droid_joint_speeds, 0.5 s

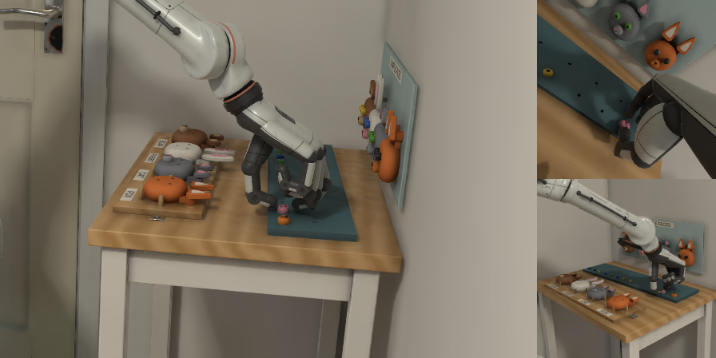R joints 37 17 104 16 29 -42, 602 -336 3, 0 0 -100, 94 -35 0, 9, tips 24 45 155, 25 89 157, 8 62 105, -14 57 94, -30 55 85. Torso joints 318. Base. Camera -7 -1598 460, 40 87 -28, 92 -39 8

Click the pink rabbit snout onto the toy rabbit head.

[0.00, 0.01, 0.00, 0.01, -0.01, -0.01, 0.97, 0.000, 0.008, 0.000, 0.001, -0.007, 0.000, 0.000, 0.000, 0.000, 0.000, 0.000, 0.000, 0.000, 0.000, 0.000, 0.000, 0.000, 0.000, 0.000]
